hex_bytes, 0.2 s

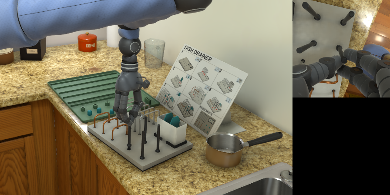R -31 692 1282, 2 99 -14, -67 -9 -74, 0, tips 0 -9 176, 15 13 178, -15 3 175. Base. Camera 839, 2 43 90, 100 -4 0

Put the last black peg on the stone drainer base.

7FB7F0837800800800FFF800800800800800800800800800800800800
